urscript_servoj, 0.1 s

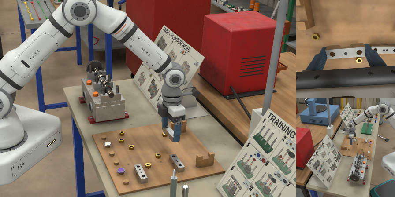R joints -34 39 95 0 45 -18, 534 325 65, 1 1 -100, 79 -61 0, 77. Torso joints 491. Base. Camera 1043 -884 871, -40 80 -46, 89 46 2
servoj([-0.5995, 0.6779, 1.6637, 0.0057, 0.7904, -0.3166])
rq_move(76)
set_torso([0.491])
set_base([0.000, 0.000, 0.0000])

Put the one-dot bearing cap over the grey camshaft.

servoj([-0.6607, 0.5939, 1.7039, 0.0090, 0.8435, -0.3795])
rq_move(99)
